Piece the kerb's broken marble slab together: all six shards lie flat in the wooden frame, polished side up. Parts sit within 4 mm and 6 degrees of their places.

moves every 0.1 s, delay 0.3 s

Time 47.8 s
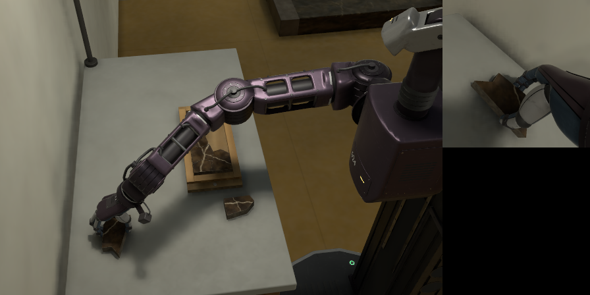C547 R437752418500600500400500493050t513509605i520571605m505571605r492534552l482533548e509691464

hold
Rr500500498l500500498
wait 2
R502483500r499501499l500501499
R505469504
R515463517500499500500
R528469533500497500500
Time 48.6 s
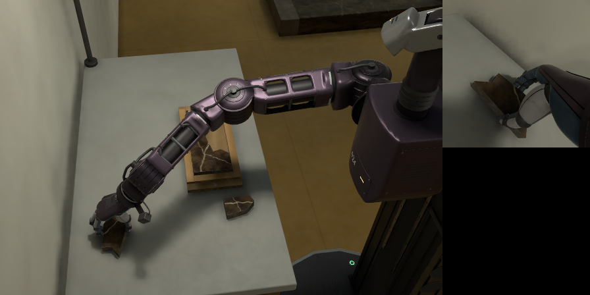C547 R437752418500600500400500493050t513508605i520570605m505571605r492533548l482533544e509690464

R538481547500495500500t500522496m500489498r500501499l500501499e508474571
R544492554500494500500e515480573
R547498557500494499500
R548499557500494499500
R547499557501495499500
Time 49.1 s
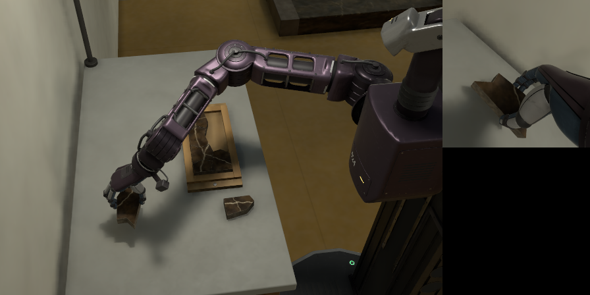C547 R448739431499600500401499488050t513508605i520570605m505571605r491535547l482535543e509679485

R547499556501495499500
R547500556500494498500
R547500557500494499500e554504556
R547499557500494499500
R546499554500494499500t502522497i499490499m500488498r500501500
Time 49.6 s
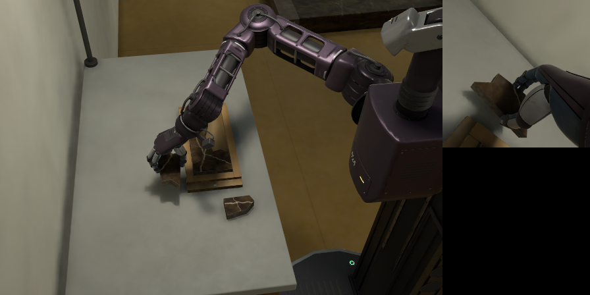C547 R471738460499600500402499479050t512508604i520570605m505571605r492535547l482535543e524676518

R542501549501495499500
R536503541501496499500
R525507529501497499500
R516511519500498499500
R508509508
